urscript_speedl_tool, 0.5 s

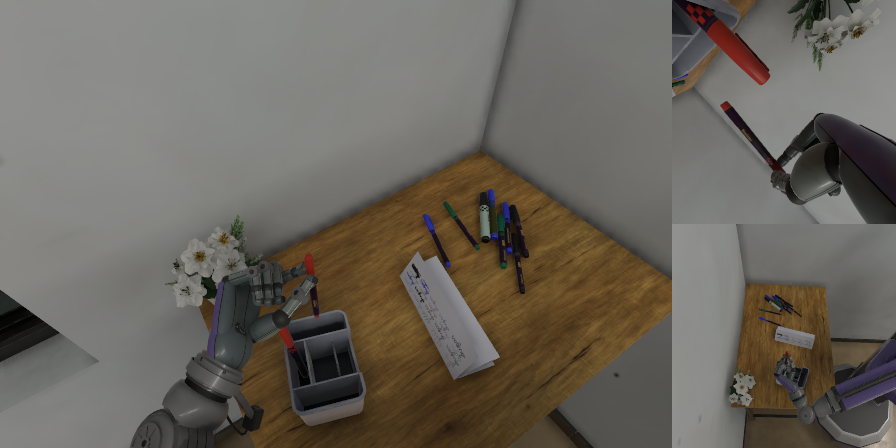R -72 398 266, 88 -32 34, -37 -1 93, 0, tips 14 39 122, 16 60 122, 6 34 79, -8 30 71, -17 31 63. Camera 638, -6 75 66, 100 8 0

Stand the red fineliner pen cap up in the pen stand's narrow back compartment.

speedl(in_tool([0.015, -0.123, -0.117, 0.10, 0.05, 0.24]), a=5)
rq_move(255)
set_thumb([0.000, 0.000, 0.000])
set_index([0.000, 0.000, 0.000])
set_middle([0.000, 0.000, 0.000])
set_ring([0.000, 0.000, 0.000])
set_little([0.000, 0.000, 0.000])
